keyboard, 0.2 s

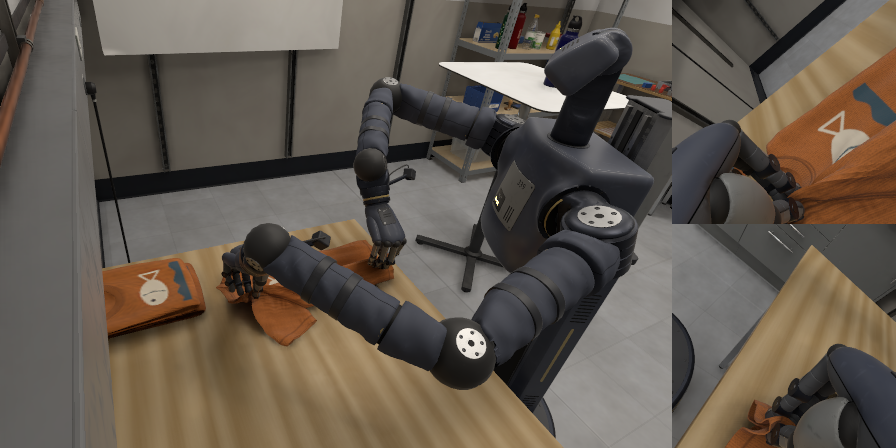R 176 590 749, -1 100 2, 46 2 -89, 0, tips 14 37 125, 21 50 126, 3 50 126, -13 47 122, -28 49 109. L -101 577 612, -3 100 5, 45 6 -89, 0, tips 15 -36 126, 21 -51 126, 5 -51 127, -12 -47 122, -28 -49 109. Base. Camera 637, 6 55 83, 99 -11 0

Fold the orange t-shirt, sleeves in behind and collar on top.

R> a3 r13 w8 i1 L> a5 r17 w9 i2 j1
